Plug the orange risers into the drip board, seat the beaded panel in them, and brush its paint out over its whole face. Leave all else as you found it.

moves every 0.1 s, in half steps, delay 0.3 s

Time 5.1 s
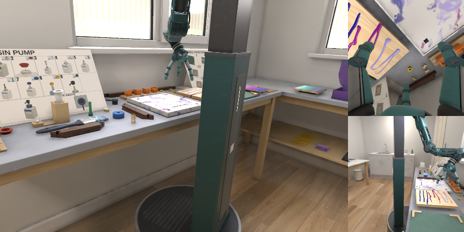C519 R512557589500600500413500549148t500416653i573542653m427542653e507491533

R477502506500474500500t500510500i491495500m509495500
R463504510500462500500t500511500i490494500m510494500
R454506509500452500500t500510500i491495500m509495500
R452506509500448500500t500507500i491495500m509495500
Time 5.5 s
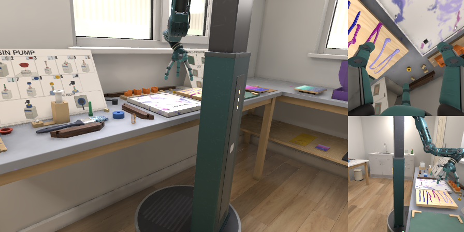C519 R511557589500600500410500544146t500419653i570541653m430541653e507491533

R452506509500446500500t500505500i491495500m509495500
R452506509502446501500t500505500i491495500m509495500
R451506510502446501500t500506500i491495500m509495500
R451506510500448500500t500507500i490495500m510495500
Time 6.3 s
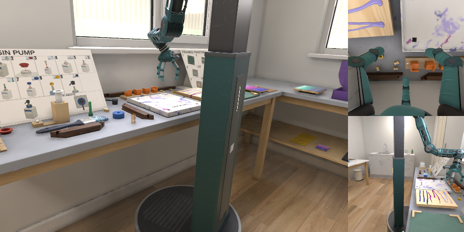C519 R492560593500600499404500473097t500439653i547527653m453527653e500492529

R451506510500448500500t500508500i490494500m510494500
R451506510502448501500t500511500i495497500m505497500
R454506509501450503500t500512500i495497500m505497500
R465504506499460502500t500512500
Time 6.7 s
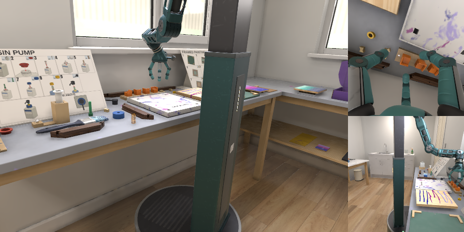C519 R482561596501600500421500439073t500449653i536521653m464521653e498492527

R477502506500472500500t500502499i494497499m506497499
R487500502502486501500t500505498i491495497m509495497
Rt500502499i500500499m500500499
R500500500t500504500i503502500m497502500
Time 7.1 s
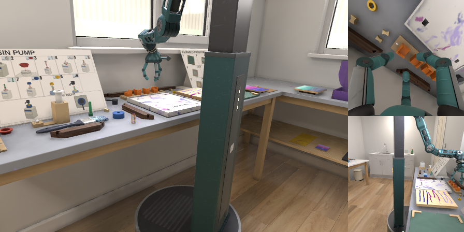C519 R473562597500600500444500417055t500462653i530517653m470517653e496492527

hold
Rt500501501
R500500500i501501501m499501501
hold
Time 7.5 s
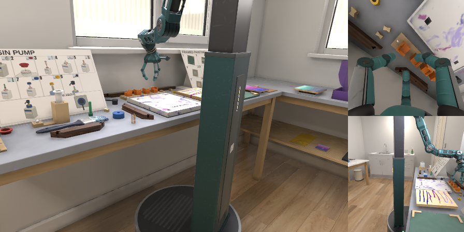C519 R472562598500600500448500415050t500465652i528516652m472516652e496492526

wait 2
R505518503
R511538506
R511550508498500499500
R510548507
R506544506
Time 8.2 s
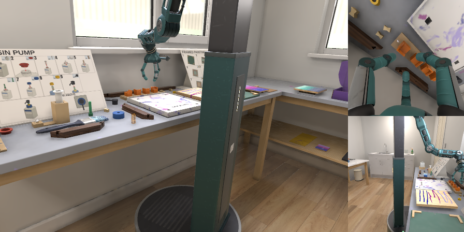C519 R473563598500600500447500415052t500466653i530517653m470517653e496492527

R504540502
R500532500
R501526498
hold
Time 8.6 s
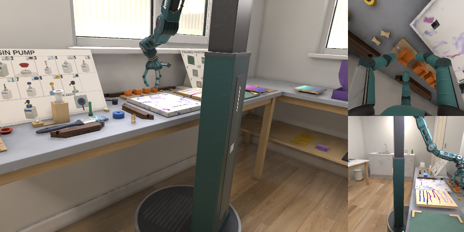C519 R475573599500600499447500415052t500466653i530517653m470517653e494490531

R500504500
hold
hold
Rt500503500i497498500m503498500
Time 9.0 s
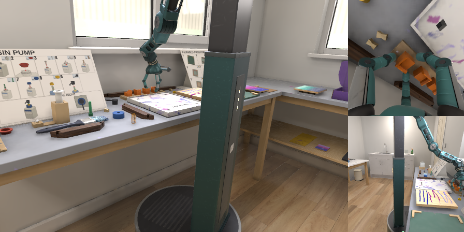C519 R475579599500600499447500415052t500466653i530517653m470517653e493488534

Rt500509500i492496500m508496500
Rt500512500i489494500m511494500
Rt500504499i495497499m505497499
Rt500502500i498499500m502499500
Rt500504499i495497498m505497498
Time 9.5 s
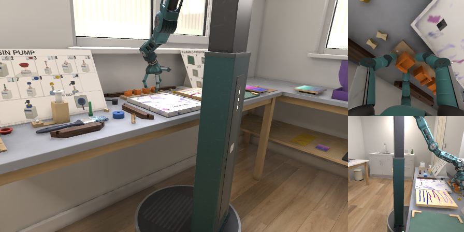C519 R475579599500600500447500415046t500469653i527516653m473516653e493488534

Rt500508497i490494496m510494496
Rt500511496i486492494m514492494
R500498500
R500486500
R500472500
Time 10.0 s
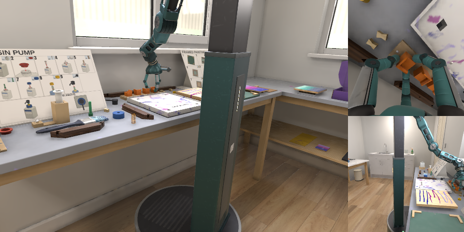C519 R475579599500600500447500415034t500475653i522513653m478513653e493488534

R500458500m514492494
R504450497
R518448480
R536456458
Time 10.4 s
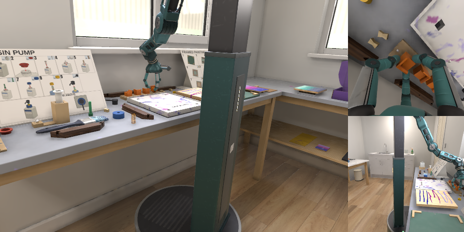C519 R475576599500600500447500415033t500476652i522512652m478513653e494489532

R556476437
R566492427
R558500434
R542502452
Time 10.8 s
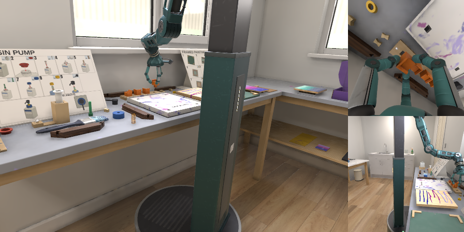C519 R478566595500600500447500415033t500476652i522512652m478513653e499494523

R521502477
hold
hold
R500500500
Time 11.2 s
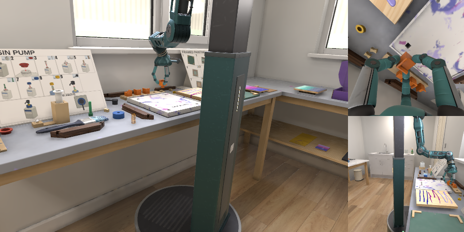C519 R490565582500600500447500415033t500476652i522512652m478513653e508498508

hold
hold
hold
Ri486494494m514493494
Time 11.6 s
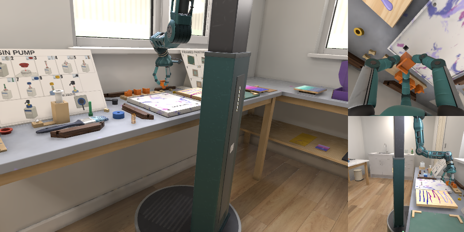C519 R490565582500600500447500415033t500476652i522512652m478513653e508498507

Ri486494494m514493494
Ri486494494m514493494
Ri486494495m514493494
R500500500i486494495m514493494
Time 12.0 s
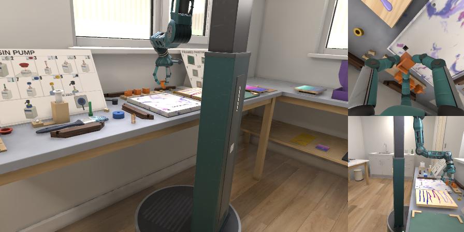C519 R491565581500600500447500415033t500476652i522512652m478513653e508498507

R506510501i486494494m514493493
R515528501500502500500i486494494m514493494
R518536500i486494494m514493494
R511534501502502501500i486494494m514494494
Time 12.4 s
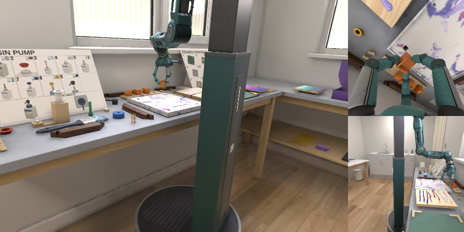C519 R491565582500600500447500415033t500476652i521512653m478513653e508498507

R504526502i486494494m514494494
R500520500i486494494m514494494
R500516500i486494494m514494494
R500516500i486494494m514494494
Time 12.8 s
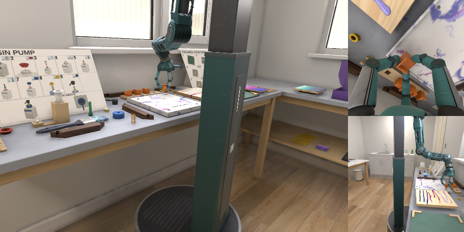C519 R493572582500600500446500416033t500476652i521512653m478513652e508498508

R500516500i486494494m514494494
R500520500i486495494m514494494
R500518500i486495494m514494494
Ri486495494m514494494
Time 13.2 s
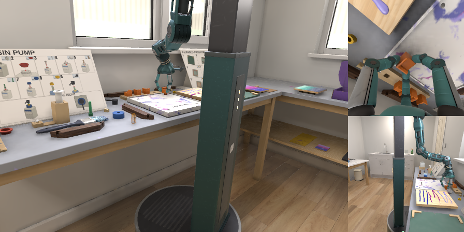C519 R493576582500600500446500416033t500476652i521512653m478513652e508498509

Ri486495494m514494494
Ri486495494m514494494
Ri486495494m514494494
Rt500505499i493497498m507497498
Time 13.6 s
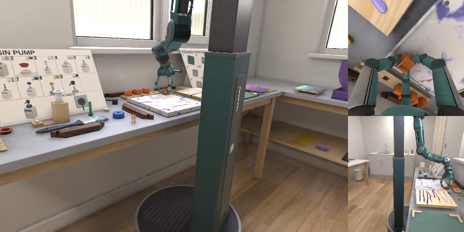C519 R493578582500600500446500416033t500476652i521512652m478513652e508498510

Rt500499500i500500501m501500500
Ri501500500m499500500
Rt500498500i501501500m499501500
Rt500498500i501501500m498501500
Rt500497500i502501500m498501500
Rt500493500i506504500m494504500
Rt500493500
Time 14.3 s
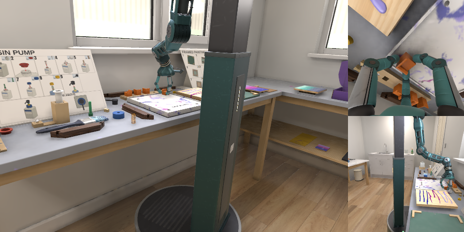C519 R493578582500600500446500416037t500474652i523513653m476514653e508498509

Rm496502500
hold
hold
hold
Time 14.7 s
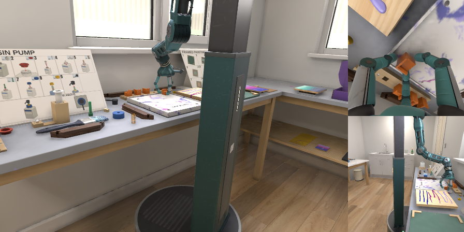C519 R493579582500600500446500416049t500467652i528516653m471517653e508498509

R500486500
R500462500
R485450503500492500500
R459452510500478500500
R432468518498464499500
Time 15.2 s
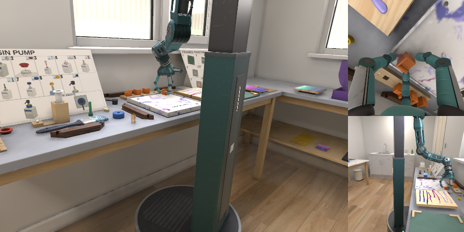C519 R493577582500600500446500416051t500466652i529517653m471517653e508498509

R415484523498456499500
R410496524500454500500
R415500523500454500500
R429502519499460502500
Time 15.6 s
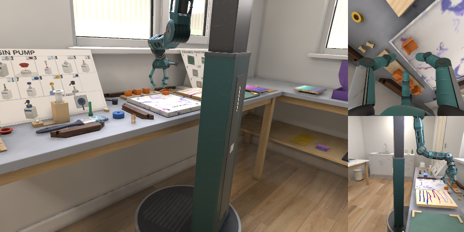C519 R484568584500600500462500407052t500466652i529517653m471517653e507498509

R445500514501470503500
R466500509501482503500
hold
R497500501500498500500
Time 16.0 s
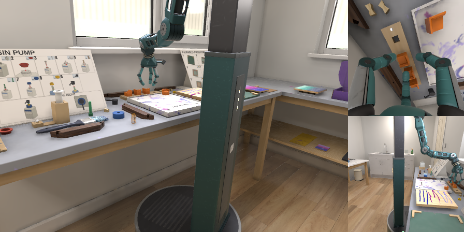C519 R467568589500600500492500400052t500466652i529517653m471517653e501496516

hold
hold
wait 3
R501522498
R501546498
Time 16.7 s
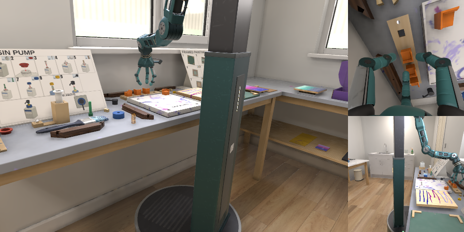C519 R464568590500600500498500400052t500466652i529517653m471517653e499495518

R503554499
R501544503
R500526500
hold
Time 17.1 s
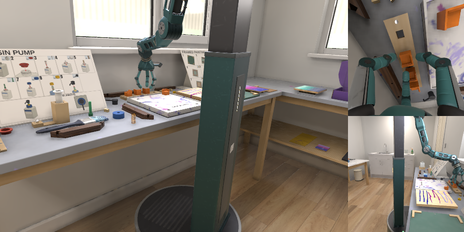C519 R464574589500600500498500400052t500466652i529517653m471517653e498495519

R500500500
R500500500500502500500
hold
hold
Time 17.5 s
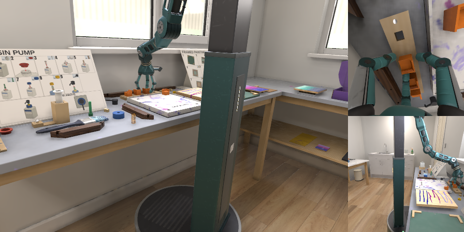C519 R464579589500600500498500400052t500466652i529517653m471517653e497494521

Rt500503500i497498500m503498500
Rt500508500i492495500m508495500
Rt500512500i489494500m511494500
Rt500503499i496498498m504497498
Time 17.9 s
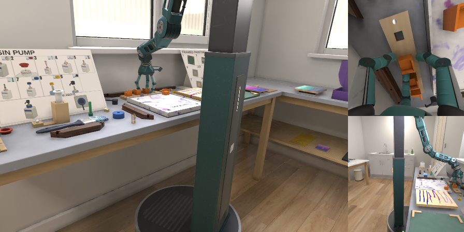C519 R464579589500600500497500400051t500466652i529517653m471517653e497494521

Rt500506498i492495497m508495497
Rt500509496i488493494m512493494
R500496500t500510496
R500482500
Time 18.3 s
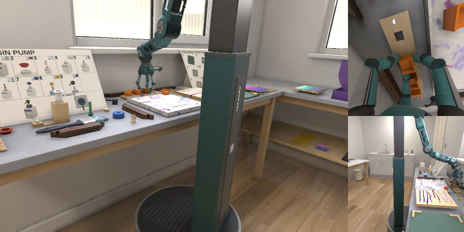C519 R464579589500600500497500400036t500473652i523513652m477513653e497494521

R500464500
R502442496t500509497
R501434485501500498500
R502452449503502495500
